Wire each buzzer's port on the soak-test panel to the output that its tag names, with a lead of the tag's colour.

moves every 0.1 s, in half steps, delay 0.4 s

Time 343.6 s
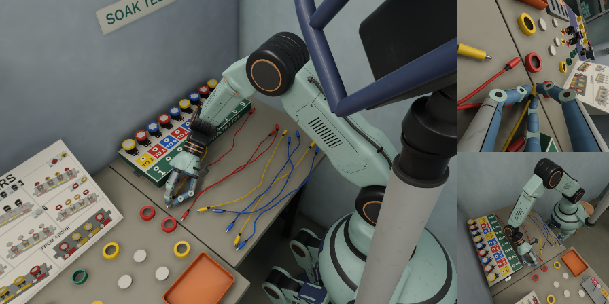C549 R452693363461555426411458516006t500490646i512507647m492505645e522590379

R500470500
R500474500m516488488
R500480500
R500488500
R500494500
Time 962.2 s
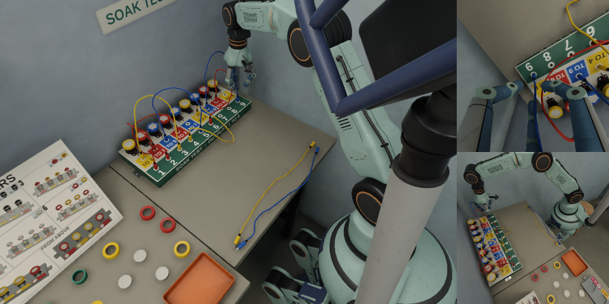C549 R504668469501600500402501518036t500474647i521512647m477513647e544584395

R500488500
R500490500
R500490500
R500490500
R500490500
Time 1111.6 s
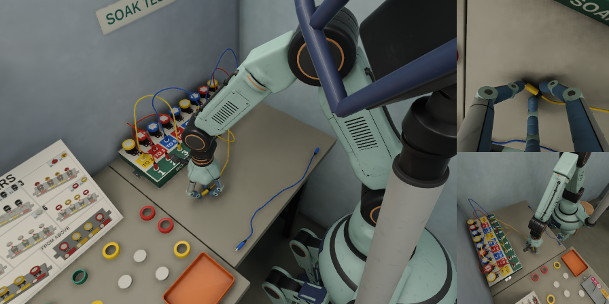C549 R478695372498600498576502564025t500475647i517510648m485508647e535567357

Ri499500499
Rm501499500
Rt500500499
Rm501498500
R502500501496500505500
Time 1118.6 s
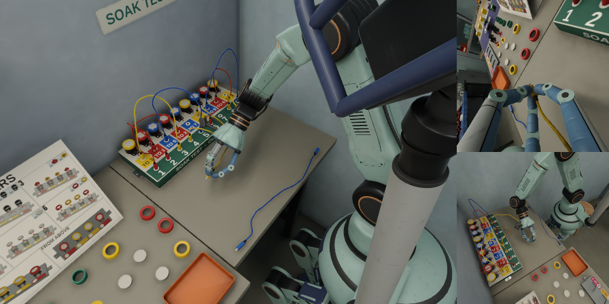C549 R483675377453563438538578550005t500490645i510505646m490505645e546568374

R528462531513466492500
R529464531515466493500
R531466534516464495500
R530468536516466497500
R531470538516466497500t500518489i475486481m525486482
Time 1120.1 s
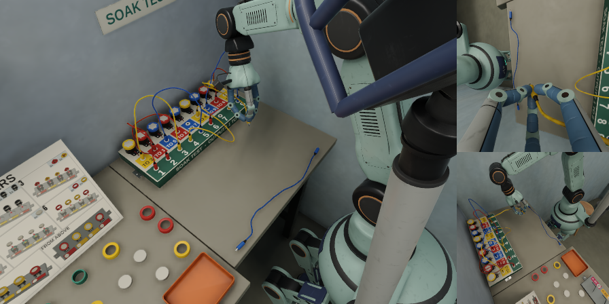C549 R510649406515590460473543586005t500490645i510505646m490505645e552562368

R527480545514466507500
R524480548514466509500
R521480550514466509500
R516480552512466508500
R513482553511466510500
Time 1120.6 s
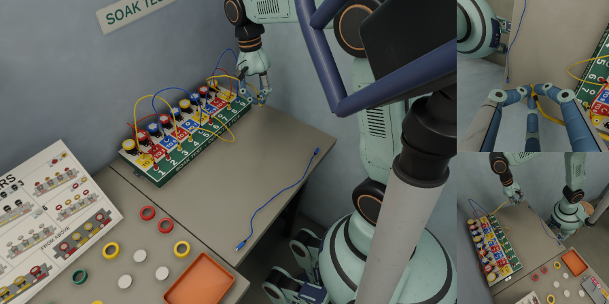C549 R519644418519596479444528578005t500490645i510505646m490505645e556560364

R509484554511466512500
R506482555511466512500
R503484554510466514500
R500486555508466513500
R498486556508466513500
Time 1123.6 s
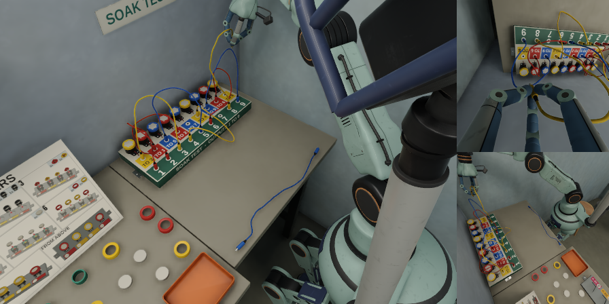C549 R500633480466594492415466461005t500490645i510505646m490505645e552591405

R497550501499500497500
R497550503499500497500
R496550501499500497500
R494548500499500497500
R491548501499500497500
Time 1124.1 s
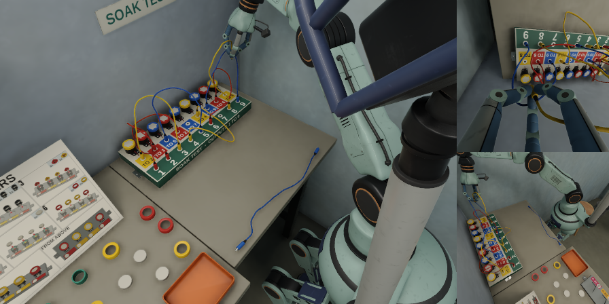C549 R499646480468594490414467461005t500490645i510505646m490505645e551592405

R489548501
R487548502498500499500
R483546500498500499500
R481544500499500497500
R484540499
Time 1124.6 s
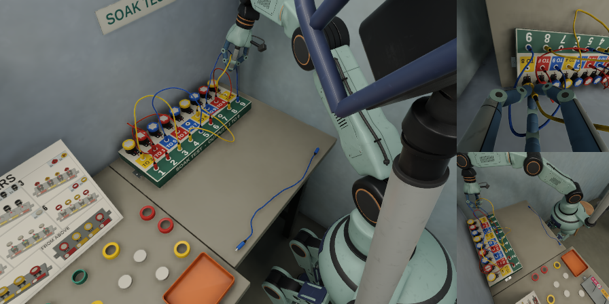C549 R497659480470595489413468462005t500490645i510505646m490505645e549595406

R485534499499502497500
R490524499
R494514500498500499500
R498508499
hold
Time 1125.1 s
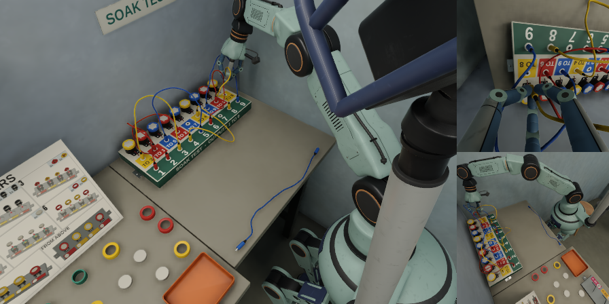C549 R493671480472595487413469462005t500490645i510505646m490505645e546600409

hold
hold
hold
hold
R500504500
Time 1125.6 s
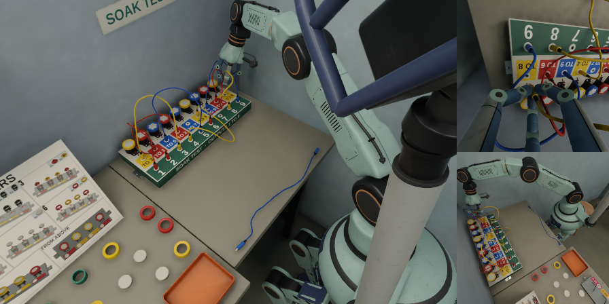C549 R492674480472595486412469463005t500490645i510505646m490505645e545603410

R498512499
R498522499501500498500
R498528499
R498526499
R498524499
R498520499
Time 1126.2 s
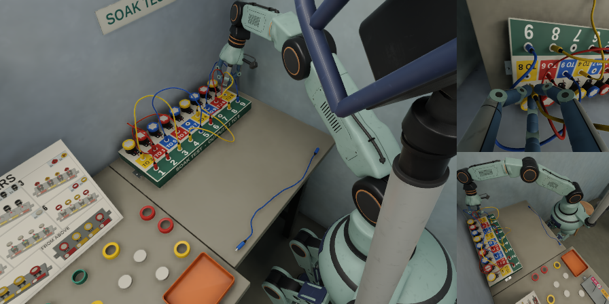C549 R492676480472595487412469463005t500490645i510505646m490505645e545604410

R500518500
R500518500
R500516500
R500518500
R502520501
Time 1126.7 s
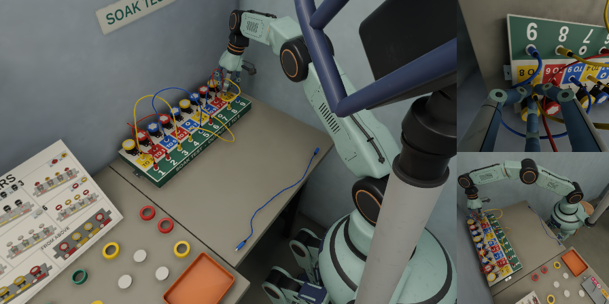C549 R491682480473595487412470463005t500490645i510505646m490505645e544605410

R502520501
R500518500
hold
hold
hold
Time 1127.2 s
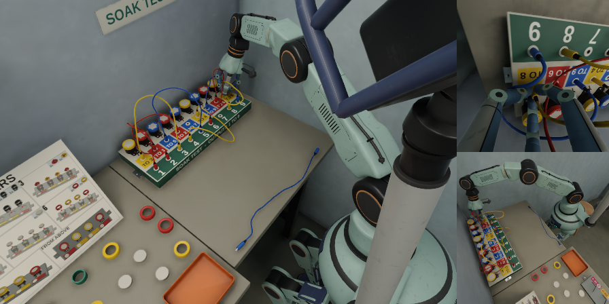C549 R491685480473595487412470463005t500491645i510506646m491505645e544606411

hold
R500504500
R500498500500500500500
R500496500
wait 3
Rt500493498i506503499m494503499
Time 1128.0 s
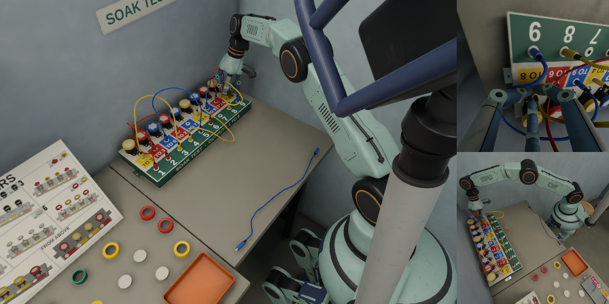C549 R491685480473595487412470463005t500490645i510505646m490505645e544606411

hold
Rt500493498
Rt500490499i505504499m495504499
Rt500491502i507505501m493505501
Rt500493503i508506502m491506502
Rt500497503i506504502m493504502
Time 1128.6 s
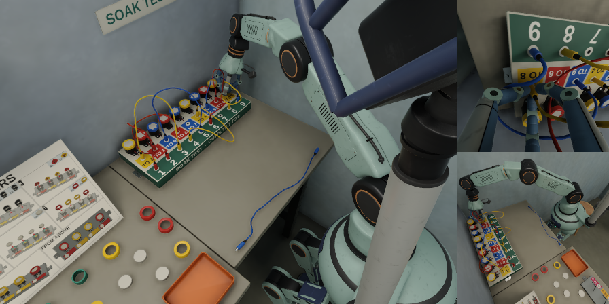C549 R491685480473595487412470463014t500485643i513507645m487506644e544606410

Rm491506503
Rm489508504
Rm488508503
Rm487508503
hold
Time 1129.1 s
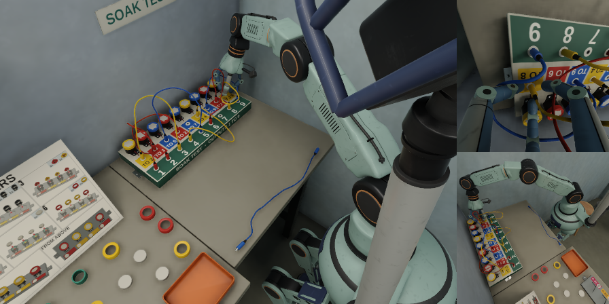C549 R492684480473595487412470463032t500475646i522512646m480511645e544606410

R496502501501500498500m488505502
R497496497505500491500m489504502
R498486493508500482500m489503501
R499474489511500474500m492502501
R503466486513500468500m499499500
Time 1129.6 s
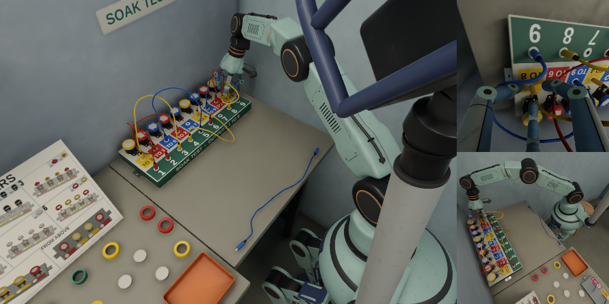C549 R492684480472595487412470463036t500475646i522513646m477514647e544605410

R505470487512500470500m506497499
R503478491512500479500m508497499
R502490494506500487500m507498499
R501496498
hold
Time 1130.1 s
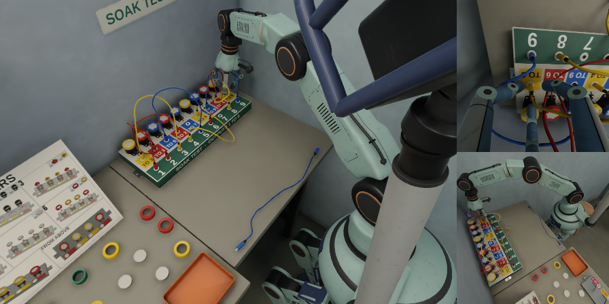C549 R493678478492600497408491461041t500475646i523513646m469516648e540601405

hold
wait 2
R501496498
R501492498
R501488496
R503488497
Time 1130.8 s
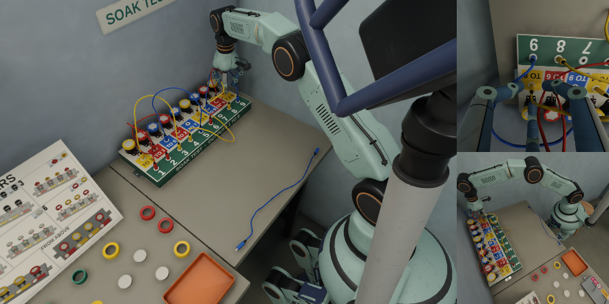C549 R493676477500600500408500460036t500475646i523513646m476513647e538599403

R503490497
R501490498
R501490498
R501494498
hold
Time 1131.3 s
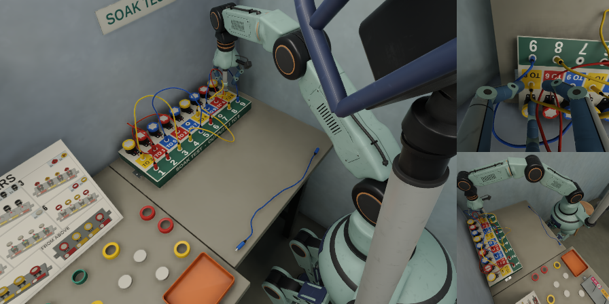C549 R494674476500600500408500460036t500475646i523513646m476513647e538597402

hold
R500498500
R501494498
R501490498
R501490498
R503490499
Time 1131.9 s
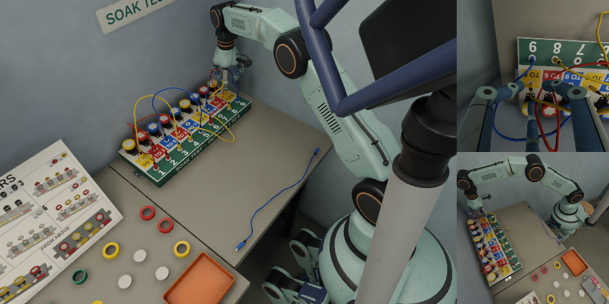C549 R494672476500600500408500460036t500475646i523513646m476513647e539596402

R503490499
R501490496
R501488498
R501488498
R503488499
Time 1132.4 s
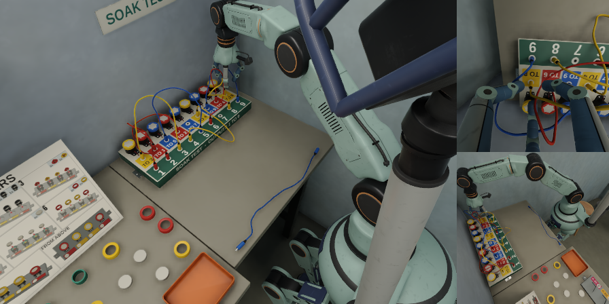C549 R494670475500600500408500460036t500475646i523513646m476513647e539595401

R503490497
R501490496
R501490498
R501488498
R503490499
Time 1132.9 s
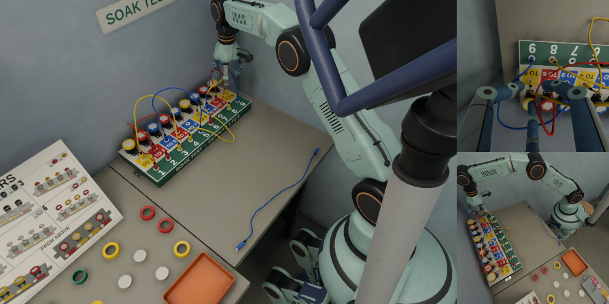C549 R495667475500600500408500460036t500475646i523513646m476513647e540594400

R501490498
R501490498
R501488498
R503488497
R503488497
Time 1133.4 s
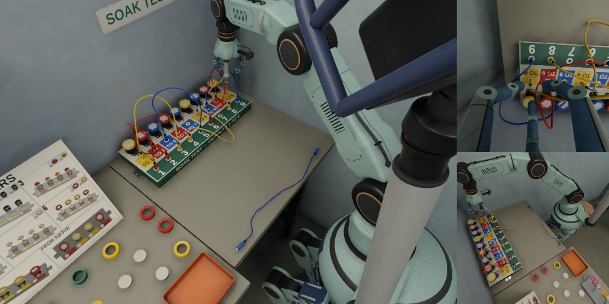C549 R495664474500600500408500460036t500475646i523513646m476513647e540592399

R501490498
R501490498
R501490498
R503490499
R503490499
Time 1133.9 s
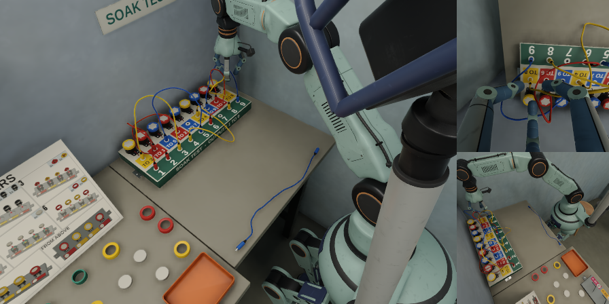C549 R496661473500600500408500460036t500475646i523513646m476513647e541591399

R501490498
R501488496
R501488496
R501490498
R501490498
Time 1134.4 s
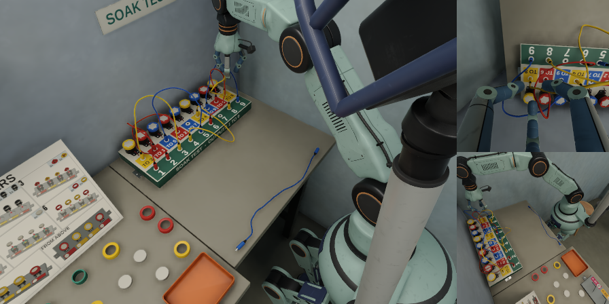C549 R496658473500600500408500460036t500475646i523513646m476513647e541590398

R503488499
R503488499
R501490498
R501490498
R501490496
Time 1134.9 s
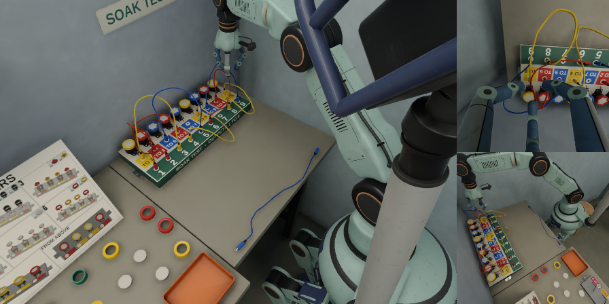C549 R496655472500600500408500460036t500475646i523513646m476513647e541589397

R501490496
R501490498
R503488499
R503488499
R501490498
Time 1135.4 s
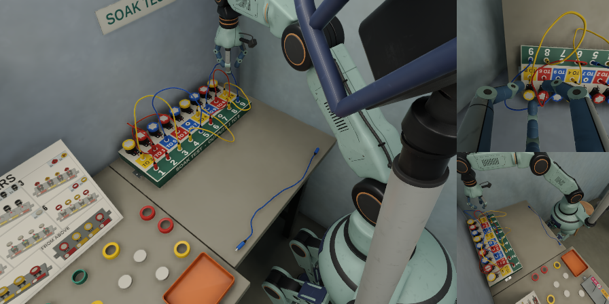C549 R497652472500600500408500460036t500475646i523513646m476513647e542588397

R501490498
R501490496
R503488497
R503488499
R501490498
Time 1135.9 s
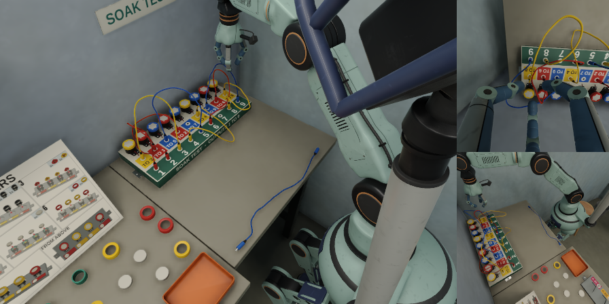C549 R497649471500600500408500460036t500475646i523513646m476513647e542587396

R501490498
R501490498
R501490498
R501490496
R501488496
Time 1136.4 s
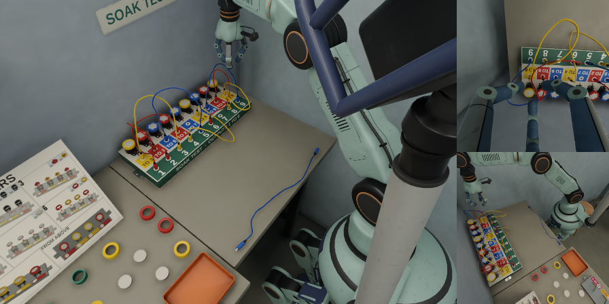C549 R497646470500600500408500460036t500475646i523513646m476513647e543586396

R503488499
R503490499
R501490498
R501490498
R501490498
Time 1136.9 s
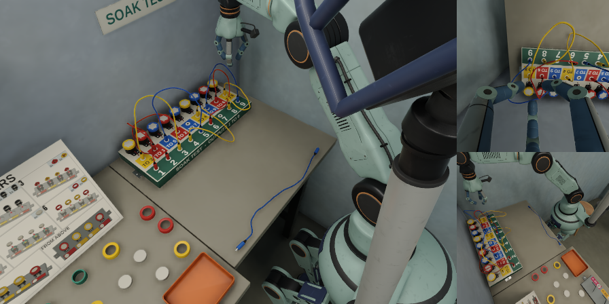C549 R498643470500600500408500460036t500475646i523513646m476513647e543585395

R503488499
R501488496
R501488496
R501490498
R503490499
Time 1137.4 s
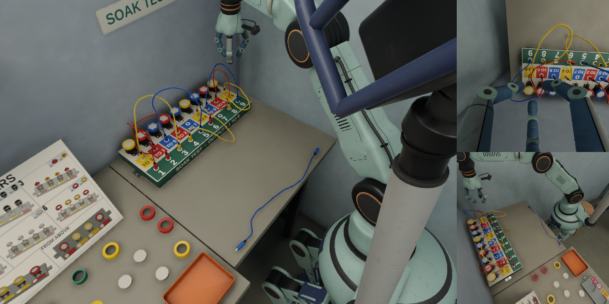C549 R498640469500600500408500460036t500475646i523513646m476513647e543585395

R503490499
R501490498
R501490498
R501490498
R501488496
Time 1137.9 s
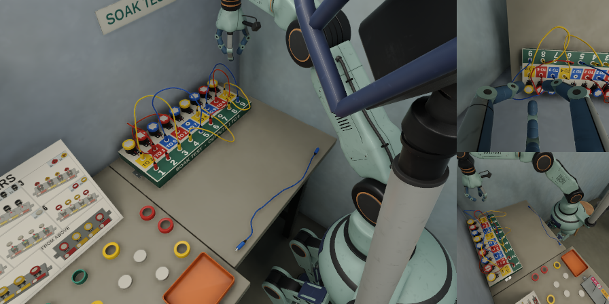C549 R499637469500600500408500460036t500475646i523513646m476513647e543584394

R501490496
R501490498
R503490499
R503490499
R501488498
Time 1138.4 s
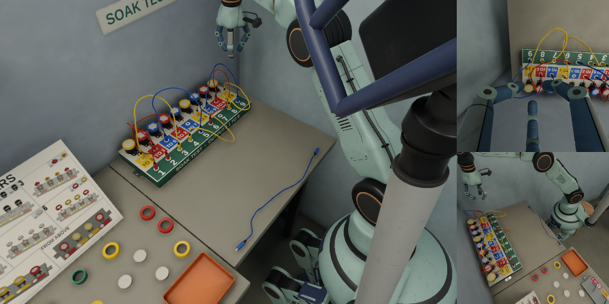C549 R499634468500600500408500460036t500475646i523513646m476513647e544584394

R501490498
R501490496
R501490498
hold
R500500500
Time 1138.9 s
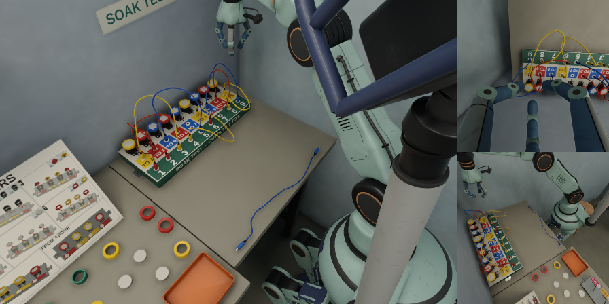C549 R499631468500600500408500460036t500475646i523513646m476513647e544583394

hold
hold
B497500500
B487500500
B471500500
B457500500
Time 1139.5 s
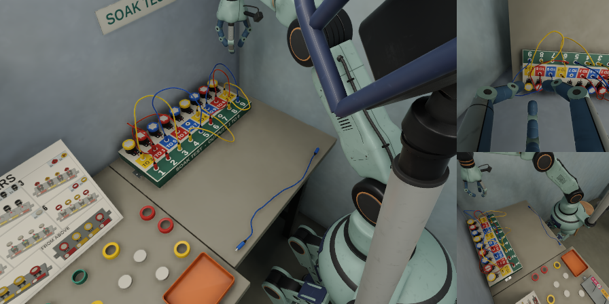C549 R499630467500600500408500460036t500475646i523513646m476513647e544583394

B449500500
B450500500
B458500500
B473500500
hold
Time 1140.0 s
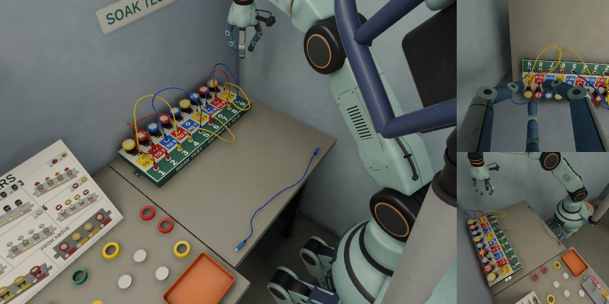C549 R510630458500600500408500460036t500475646i523513646m476513647e552583387

hold
R497504503 B500500500
R509504492500494500500
R527506477502486501500
R541516466500480500500
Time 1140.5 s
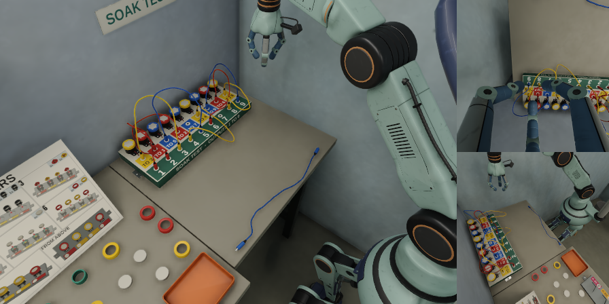C549 R523629448500600501408500460036t500475646i523513646m476513647e567583375

R553528457501476498500
R567532447501474498500
R571538442501474498500
R566548444501474498500
R560558449499474497500
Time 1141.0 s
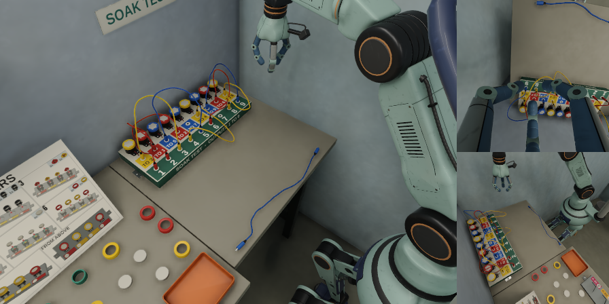C549 R529633443500600500413500450036t500475646i523513646m476513647e571575368

R555568451499474497500
R549574456499474497500
R543580460501474498500
R538584464501476498500
R534586467501476498500
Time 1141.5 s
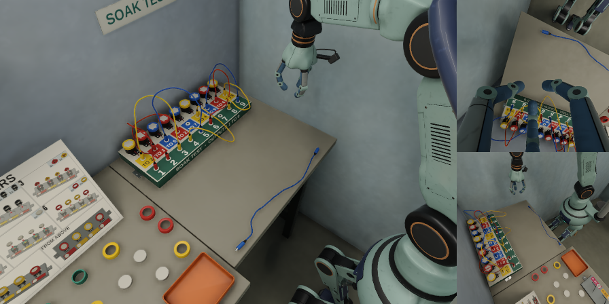C549 R546646428500600501429501430036t500475646i523513646m476513647e581561352

R534588469501474498500
R531582471501478498500
R529574472500484500500
R522554478500492500500
R515534488
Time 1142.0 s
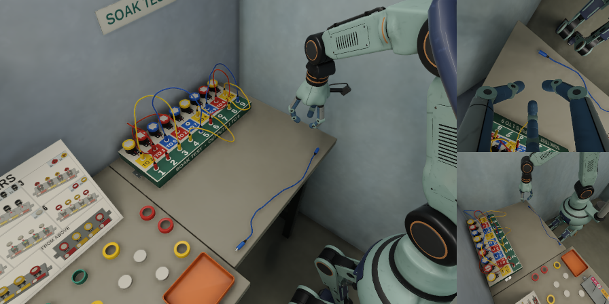C549 R558669418501600502448502415036t500475646i523513646m476513647e584559347

R506516494
hold
hold
hold
hold
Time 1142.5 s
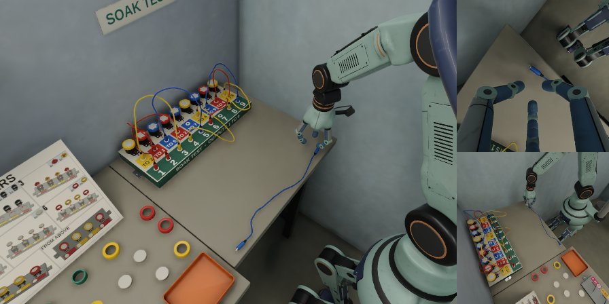C549 R564684412501600502456502410036t500475646i523513646m476513647e583561351

R509510499500506500500
R518522496500514500500
R521532495500516500500
R518534496500514500500
R511530498
R503520499500504500500
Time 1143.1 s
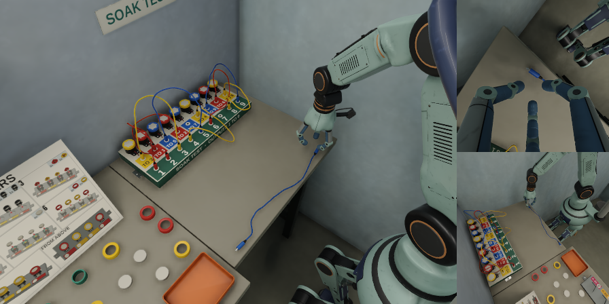C549 R565686411501600502453503412036t500475646i523513646m476513647e583561351

R500510500
R500504500
hold
hold
Ri499500500m501500500
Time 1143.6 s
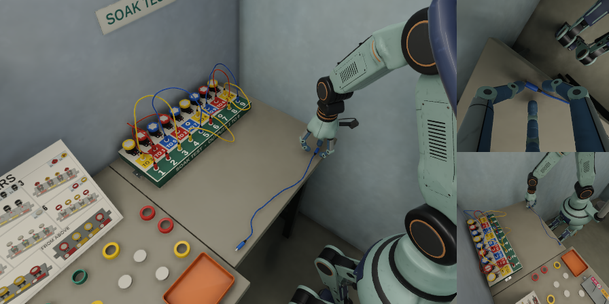C549 R568693411501600502446502416036t500475646i523513646m476513647e583563355

hold
hold
hold
Rm501500500
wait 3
Rm501499500
hold
hold
R500508500i492495501m509495500
R500516500
Ri491495500m509495500
Rt500500501
Ri494497499
R500502500t500501502i498498500
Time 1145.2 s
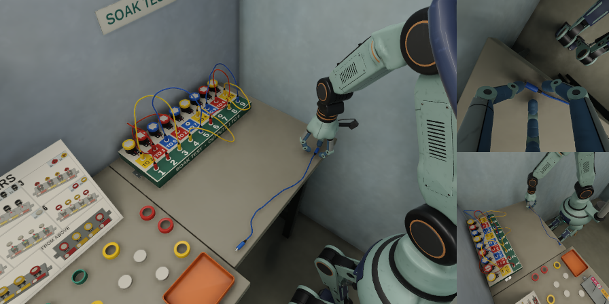C549 R568694411501600502446503416032t500475646i521512647m480512647e582563356

Rt500501501i499499500
hold
Rt500501499i499499499m500500499
Rt500501498i499499498
Rt500500497
